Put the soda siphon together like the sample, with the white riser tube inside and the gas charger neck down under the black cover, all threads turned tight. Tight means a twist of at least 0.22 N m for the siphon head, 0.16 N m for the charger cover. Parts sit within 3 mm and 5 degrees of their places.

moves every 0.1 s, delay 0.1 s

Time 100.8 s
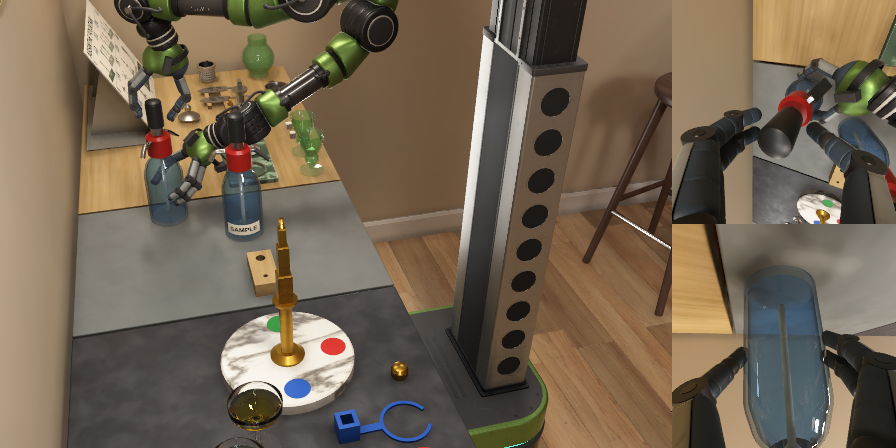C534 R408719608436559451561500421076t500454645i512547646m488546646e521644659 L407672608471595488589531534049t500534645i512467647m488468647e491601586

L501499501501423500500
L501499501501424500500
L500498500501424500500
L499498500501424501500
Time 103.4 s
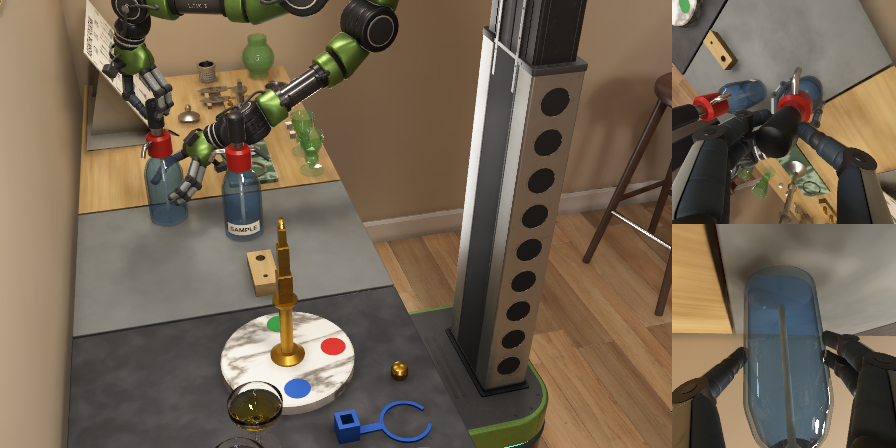C534 R408719608436559451561500420076t500454645i512547646m488546646e521644659 L407672608525595482422530554025t500521644i512479646m488479646e490599586

L506498501500571500500t500478491m500518494
L506498501500575500500
L506498500500576499500
L506498500501577499500
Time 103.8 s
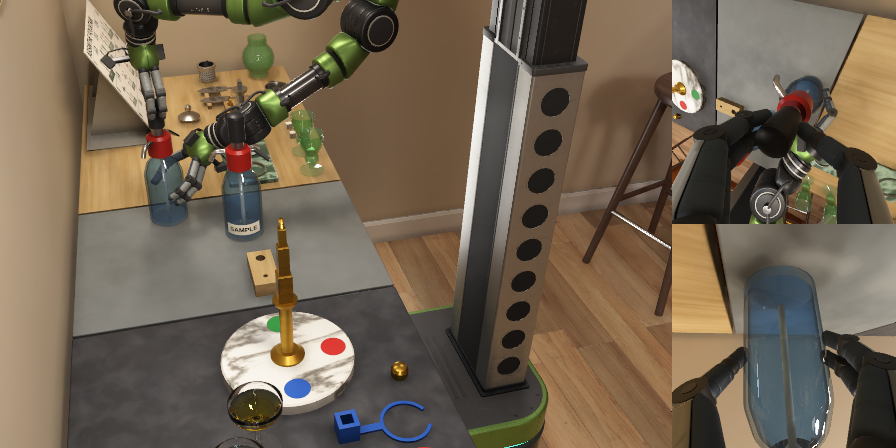C534 R408719608436559451561500421076t500454645i512547646m488546646e521644659 L407672608506595470480531593025t500521644i512479646m488479646e491600586

L506498499501577499500
L506498498501577499500t500479492i500518494
L506498498500577500500
L505498497500577500500
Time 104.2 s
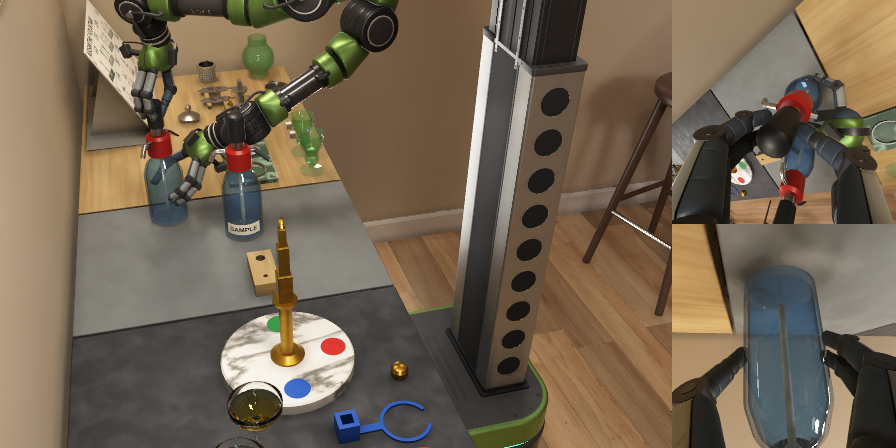C534 R408719608436559451561500420076t500454645i512547646m488546646e521644659 L407672608485595474547530583025t500521644i512479646m488479646e491601586

L505498497500577500500
L504498497500576499500
L504498496499576499500
L503498496499577499500t500480493i500517494m500517494
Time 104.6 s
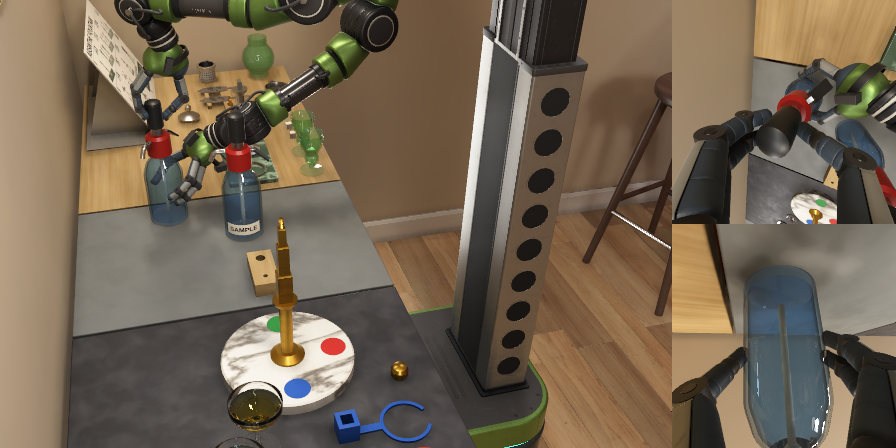C534 R408719608436559451561500420076t500454645i512547646m488546646e521644659 L408672608470595494593531520025t500521644i512479646m488479646e492602586

L502498497500577500500
L502498497500577500500
L501498497500577500500
L500498497499577500500
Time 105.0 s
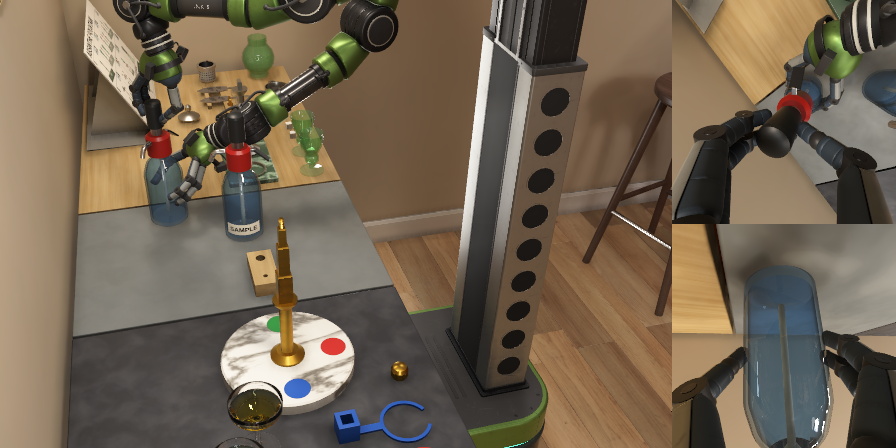C534 R408719608436559451561500420076t500454645i512547646m488546646e521644659 L407672607475595518578530445026t500522644i512479646m488479646e491601585

L500498498499577500500
L500498499499577500500
L500499500500578500500
L499498500500578500500t500481493m500516495
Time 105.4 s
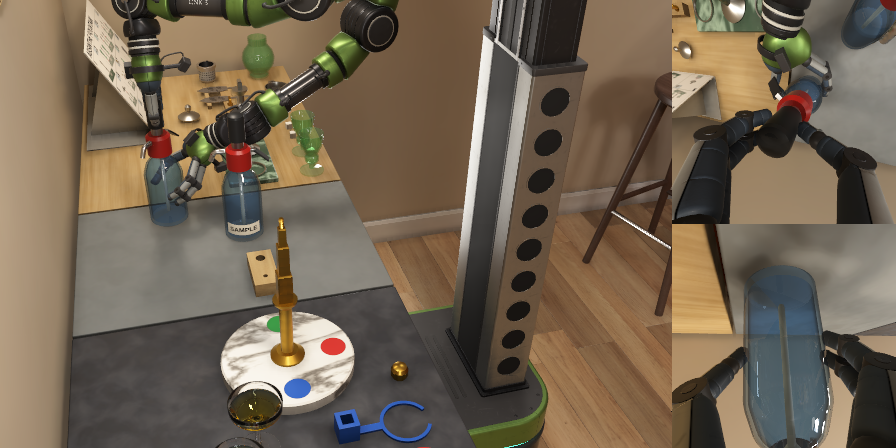C534 R408719608436559451561500420076t500454645i512547646m488546646e521644659 L407672607496595530512530405026t500522644i512479646m488479646e490600586

L499499500500577500500
L499499500500577501500
L500499501500577501500
L501499502500575501500
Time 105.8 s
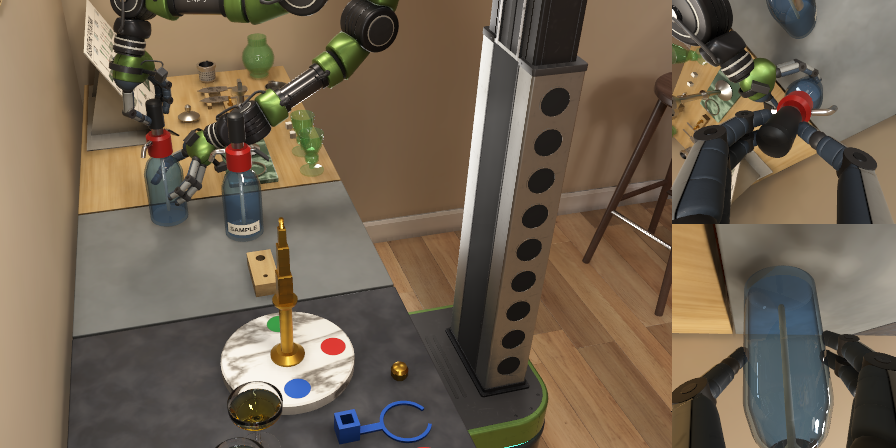C534 R408719608436559451561500420076t500454645i512547646m488546646e521644659 L407672607521595522437530428026t500522644i512479646m488479646e489598586

L501499502500567501500
L501499501500556501500
L502499500500537500500
L502498499500520500500
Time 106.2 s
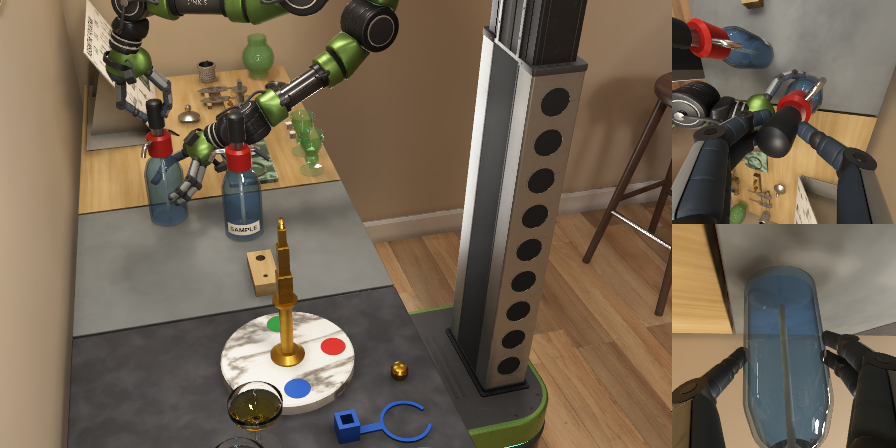C534 R408719608436559451561500420076t500454645i512547646m488546646e521644659 L406672608530595502405530491026t500522644i512479646m488479646e490598586

hold
L503498499
hold
hold
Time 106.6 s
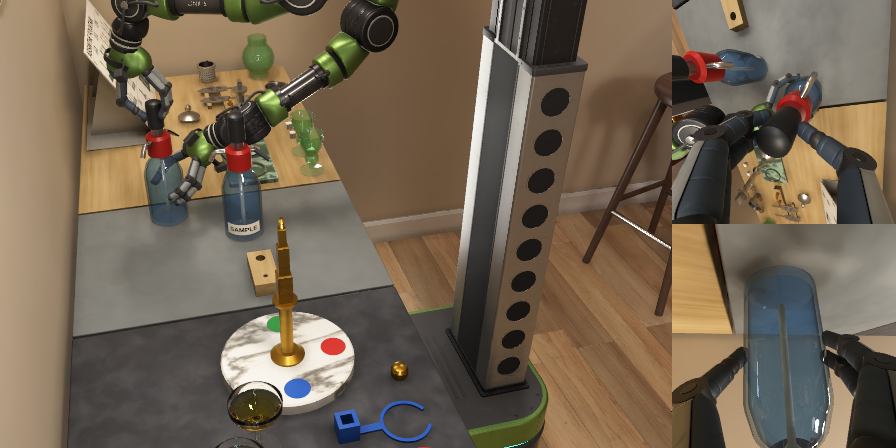C534 R408719608436559451561500420076t500454645i512547646m488546646e521644659 L406673608530595497405530507026t500522644i512479646m488479646e489598586

Lt500486496i500512496m500512496
Lt500495499i500504499m500504499
L503498499500497500500t500501500i500499500m500499500
L503498499500492500500t500502500i500498500m500498500
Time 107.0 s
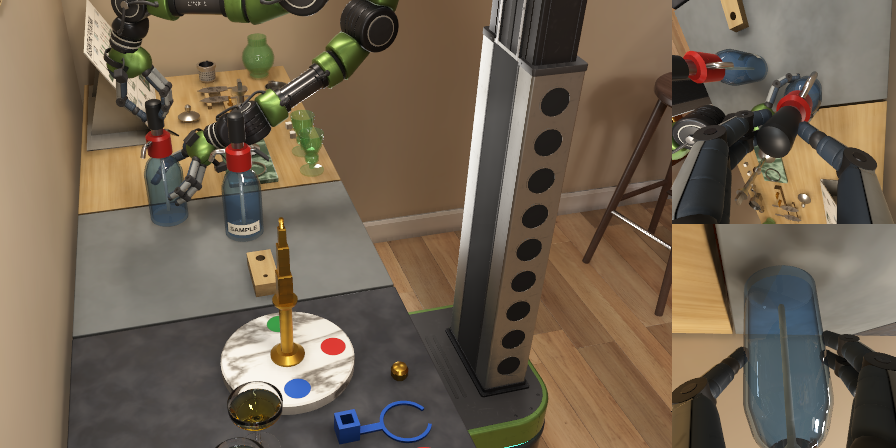C534 R408719608436559451561500420076t500454645i512547646m488546646e521644659 L406672608530595497405530507027t500523644i512479646m488479646e490598586

L503499498500479500500t500503500i500497500m500497500
L503499497500465500500t500504500i500496500m500496500
L504499496500448500500t500509500i500491500m500492500
L504498496500436500500t500507500m500493500
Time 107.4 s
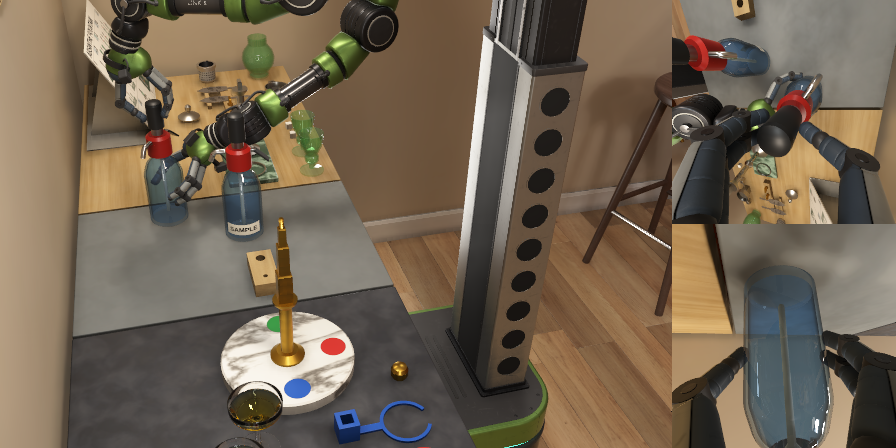C534 R408719608436559451561500421076t500454645i512547646m488546646e521644659 L406673608530595502405530490033t500526645i512475646m488475646e489598586

L505498496500429501500t500505501
L505498496500426501500m500497500
L505499497499425501500
L505498497499426501500
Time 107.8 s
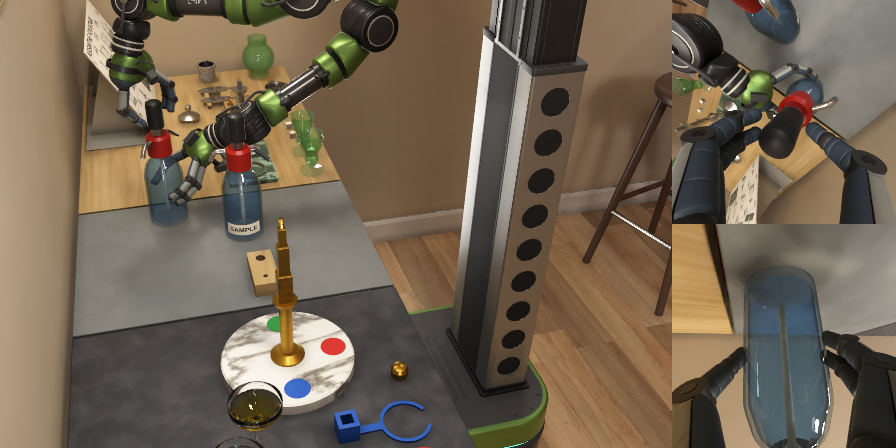C534 R408719608436559451561500421076t500454645i512547646m488546646e521644659 L407673607521595522435530431048t500533645i512468646m488468646e490600586

L505498498499436500500
L504498498499449500500
L504499498500467500500
hold
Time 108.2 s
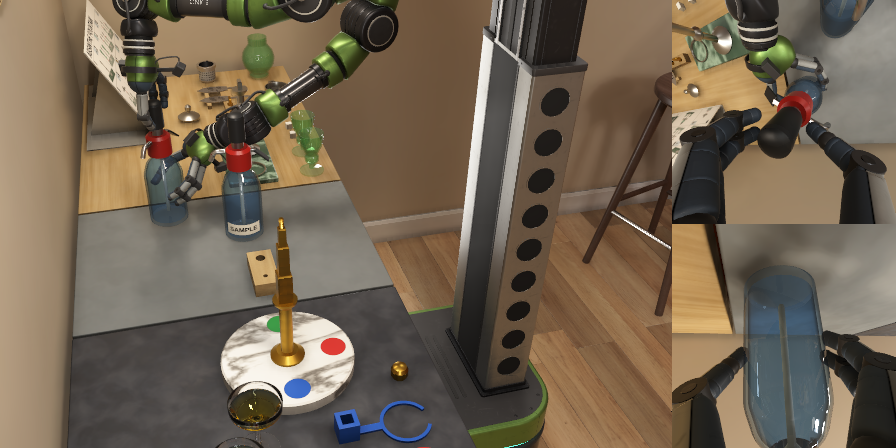C534 R408719608436559451561500421076t500454645i512547646m488546646e521644659 L407672607501595530497530405049t500533646i512467646m488468646e491601585

L503499499500493500500
hold
hold
hold
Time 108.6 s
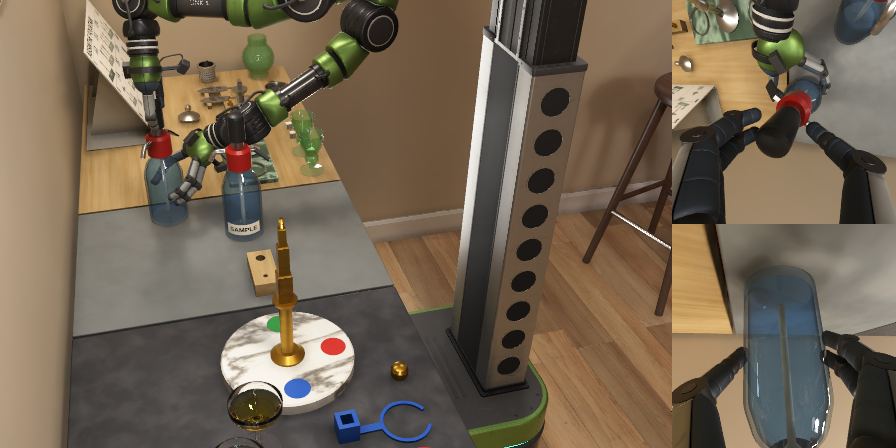C534 R408719608436559451561500421076t500454645i512547646m488546646e521644659 L407673607496596529512530405049t500533646i512467646m488468646e491601585

hold
hold
hold
L502498500
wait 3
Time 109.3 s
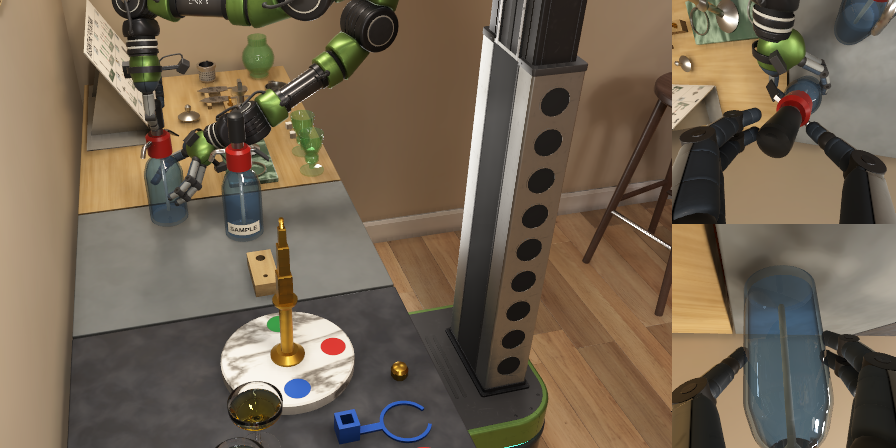C534 R408719608436559451561500421076t500454645i512547646m488546646e521644659 L407673607496596529512529405049t500533646i512467646m488468646e490600586

L502499499t500496500i500504500m500504500
Lt500488500i500512500m500512500
Lt500488500
Lt500489500i500511500m500511500
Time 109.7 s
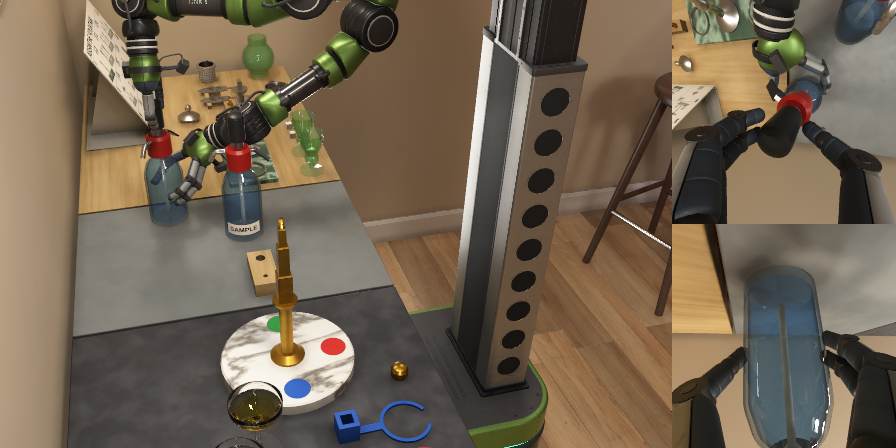C534 R408719608436559451561500421076t500454645i512547646m488546646e521644659 L407673607496596529512529405035t500527646i512474646m488474647e490600586

Lt500494498i500504499m500504499
Lt500485493i500510496m500510496
L503498500500502500500t500476488i500517493m500517493
L502498500500511500500
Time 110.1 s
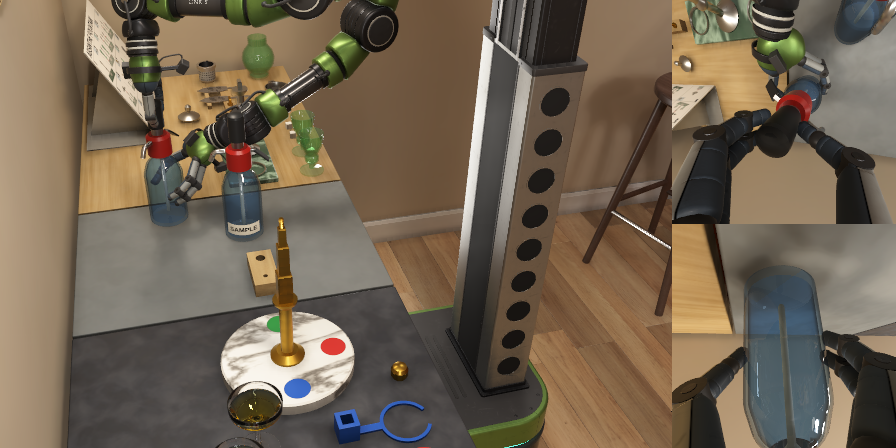C534 R408719608436559451561500421076t500454645i512547646m488546646e521644659 L407673607496596529512529405026t500522645i512478646m488479646e490600586

L501497500500523500500t500477490i500518493m500518493
L500497500500538500500i500519493
L500497500501549500500
L500497500501556500500
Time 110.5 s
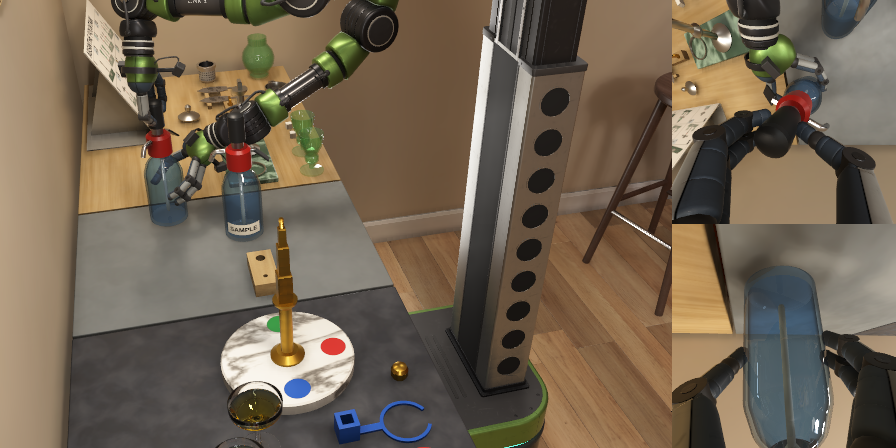C534 R408719608436559451561500420076t500454645i512547646m488546646e521644659 L407673607504596529487529405025t500520644i512478646m488479646e490599586

L500498500501559501500
L500498500500561501500
L500497500500559501500
L500497501500550501500
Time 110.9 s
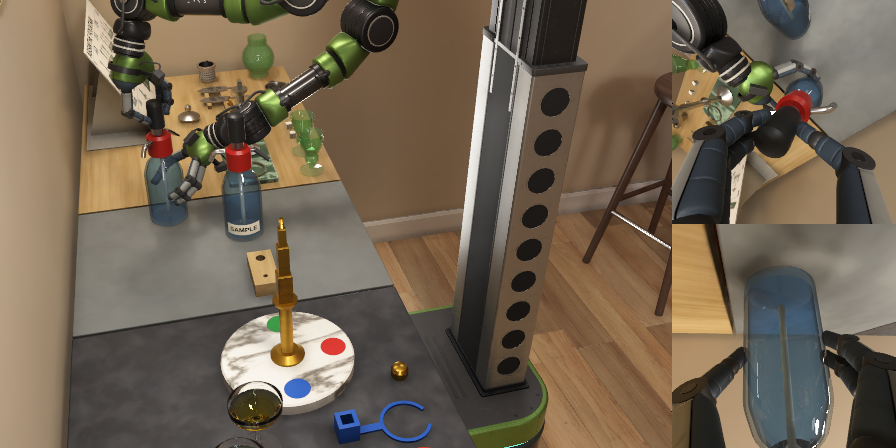C534 R408719608436559451561500420076t500454645i512547646m488546646e521644659 L407673607521595521434530432025t500520644i512478646m488479646e490598586

L501497500500538501500
L501497500500524500500
hold
hold
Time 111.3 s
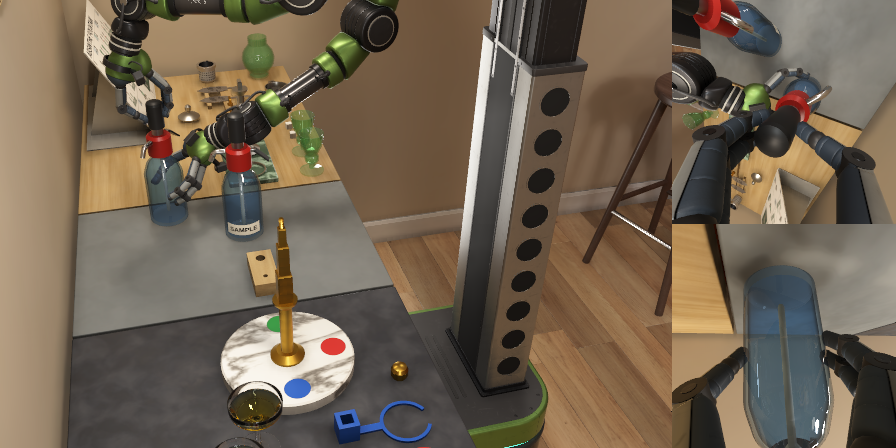C534 R408719609435559452560500420076t500454645i512547646m488546646e521644659 L406673608527596511412529462025t500520644i512477646m488479646e489598586

L503498499501502500500
Li500521492
hold
R501499499t500523497i500481498m500482498 Lt500483493i500516494m500513495
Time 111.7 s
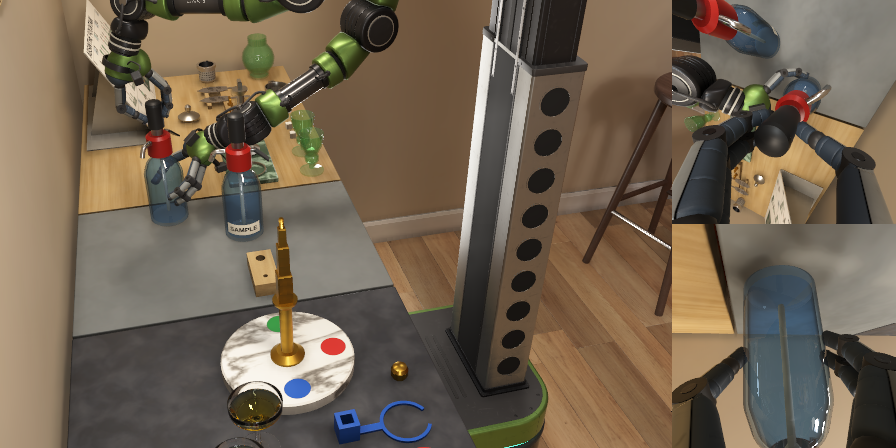C534 R408719608435559452559500420075t500454645i512547646m488546646e521644659 L406673607528596510412529464025t500520644i512477646m488479646e489597586

Rt500508500i500494500m500494500 Lt500494499i500506499m500505499
Rt500499500i500501500m500501500 L503497499t500501500i500499500m500499500
Rt500498500i500502500m500502500 Lt500502500i500498500m500498500
Rt500497500i500503500m500503500 L503494499t500503500i500497500m500497500
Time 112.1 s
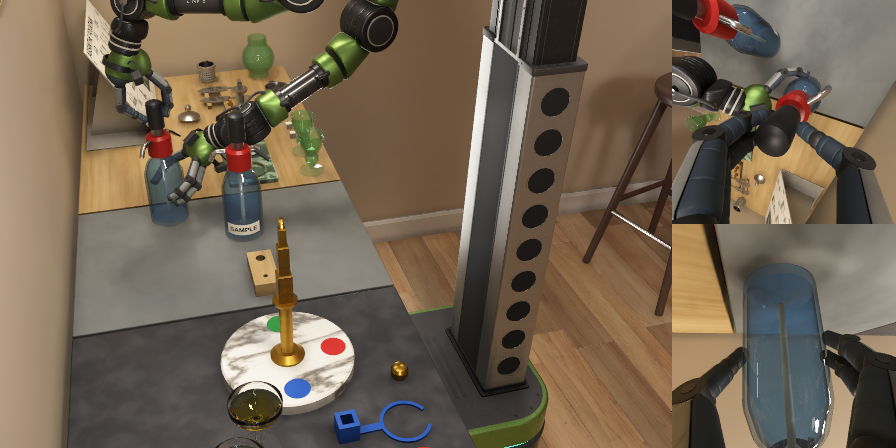C534 R407719608435559452560500420079t500452645i512549646m488547646e521644659 L406673608528596510411530464028t500522644i512476647m488478646e489597586

R502499501t500496500i500504500m500504500 L503482499t500503500i500496500m500496500
R504498502t500488500i500511500m500511500 L505467498t500513501i500488500m500487500
R512490508t500483500i500515500m500516500 L509450497t500516501i500486500m500481500
R521481515 L516440496t500514501m500487500
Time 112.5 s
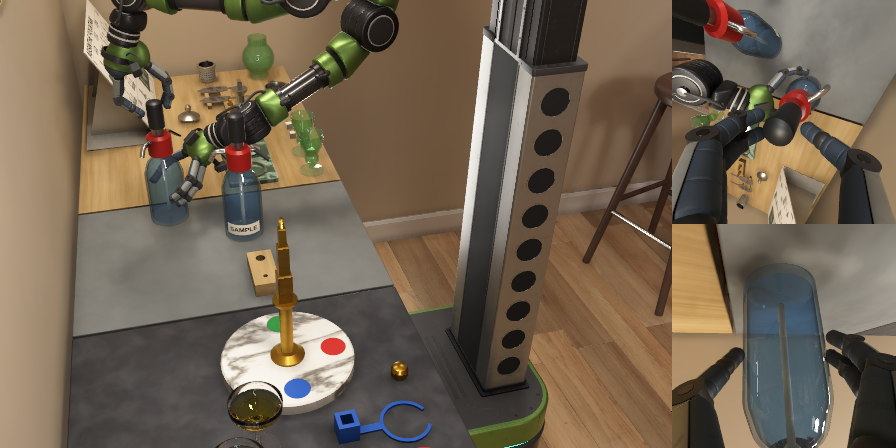C534 R408719609436559451561500421094t500444645i512556647m488555647e521644659 L406667607528596510411530465044t500530645i512468647m488469646e490599586

R531472522 L526439494
R537467527 L534444493499500500500
R540464529 L536456492t500502500
R539464529 L533468492500500499500
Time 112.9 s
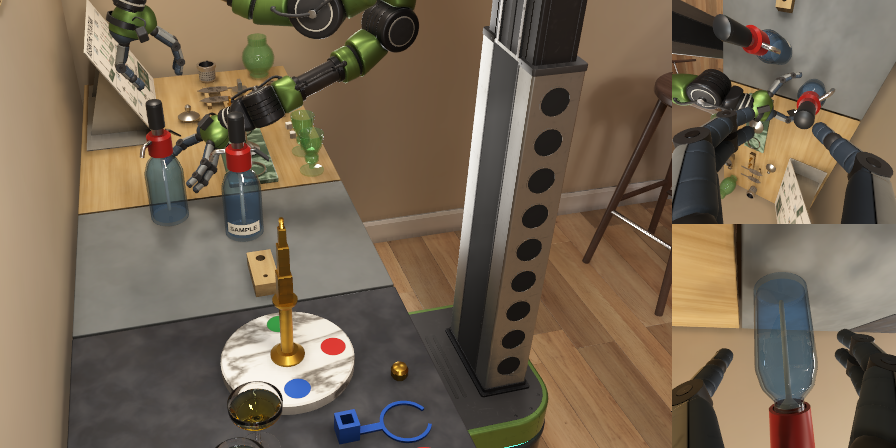C534 R418709616436559451561500421114t500433645i512565646m488565646e537647669 L415647605527596510411529465064t500541646i512460647m488460646e497610584

R534469525 L523481494
R527475520
R518483512
hold
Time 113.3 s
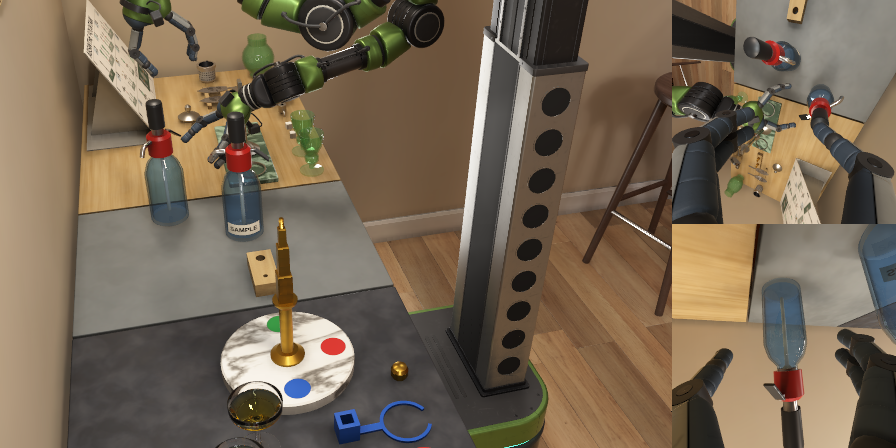C534 R427701623436559451561500421115t500433645i512565646m488565646e548648674 L420642604527596511411529465064t500542646i512460647m488460646e499613583

hold
hold
L502499499
hold
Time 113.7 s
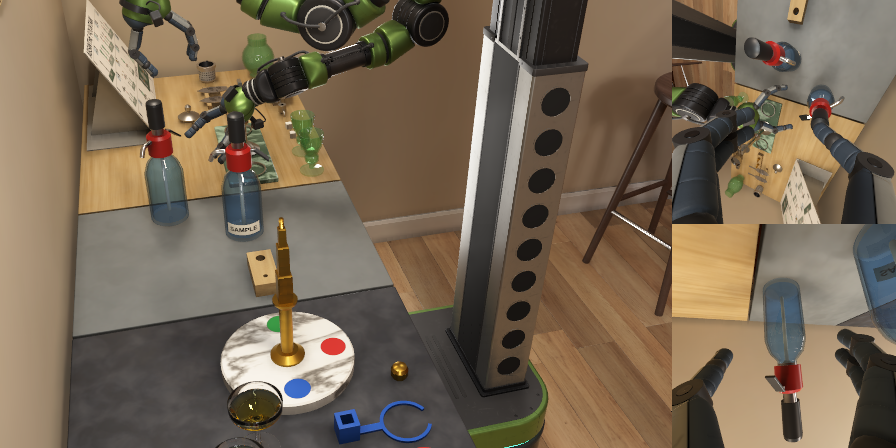C534 R429700624436559451561500421115t500433645i512565646m488565646e551647676 L420643604528595511411530465064t500542646i512460647m488460646e499613583

hold
hold
hold
hold
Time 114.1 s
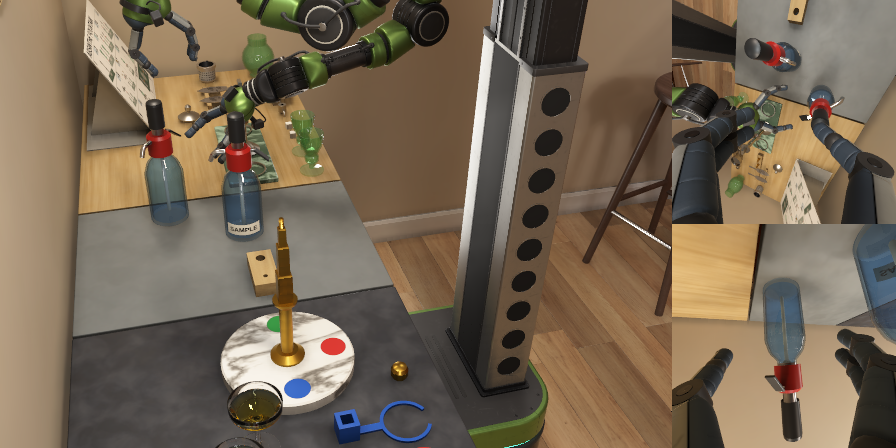C534 R429700624436559451561500421115t500433645i512565646m488565646e551647676 L420642604528595510411530465064t500542646i512460647m488460646e499613583

hold
hold
hold
hold
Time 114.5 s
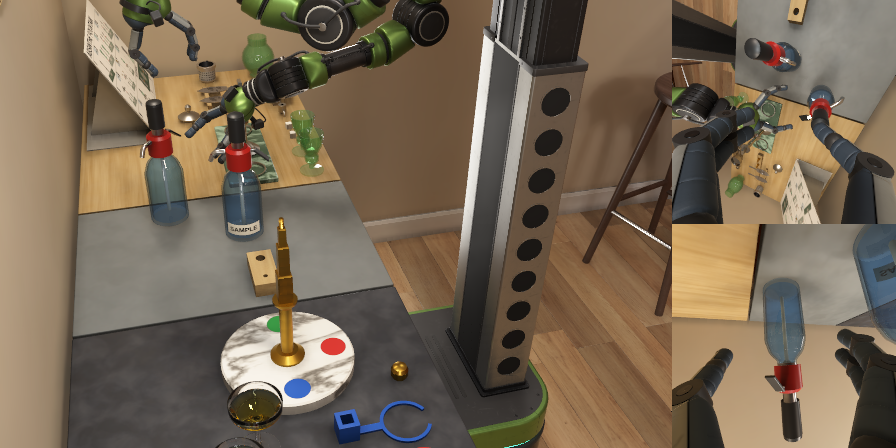C534 R429700624436559451561500421115t500433645i512565646m488565646e551647676 L420642604528595510411530465064t500542646i512460647m488460646e499613583

done
